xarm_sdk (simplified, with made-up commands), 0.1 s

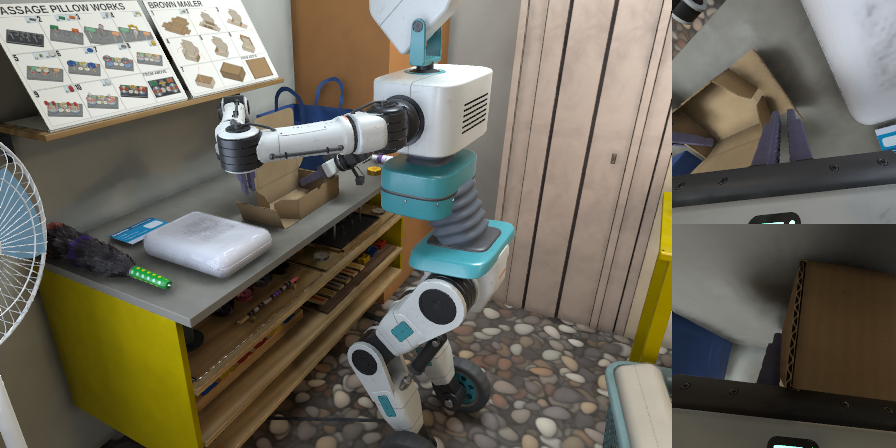R 553 -133 30, 85 4 -52, -6 100 -1, 9. L 506 201 123, 19 -28 -94, 37 91 -19, 11. Base. Camera -456 1198 624, 50 -76 -42, -84 -55 -2
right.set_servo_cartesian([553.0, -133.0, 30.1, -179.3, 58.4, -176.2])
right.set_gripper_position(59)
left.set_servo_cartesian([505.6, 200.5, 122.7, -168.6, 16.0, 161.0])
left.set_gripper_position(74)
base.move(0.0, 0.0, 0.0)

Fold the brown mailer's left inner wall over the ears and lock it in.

right.set_servo_cartesian([549.6, -131.7, 21.7, -179.6, 57.2, -176.3])
right.set_gripper_position(0)
left.set_servo_cartesian([509.0, 209.9, 120.1, -169.1, 18.0, 169.3])
left.set_gripper_position(51)
